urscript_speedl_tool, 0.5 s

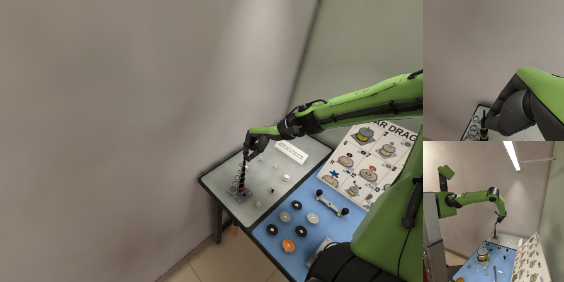R 109 505 440, -38 87 -32, -64 0 77, 0, tips 15 42 124, 17 52 125, 7 44 72, -10 40 63. Base. Head -27 44. Camera 710, -1 70 71, 100 2 0

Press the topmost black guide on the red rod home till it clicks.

speedl(in_tool([0.006, 0.002, 0.007, -0.01, 0.00, 0.02]), a=5)
rq_move(253)
set_thumb([0.000, 0.000, -0.001])
set_index([0.000, 0.000, 0.000])
set_middle([0.000, 0.000, -0.008])
set_ring([0.000, 0.003, -0.006])
set_base([0.000, 0.000, 0.000])
set_head([0.00, 0.00])
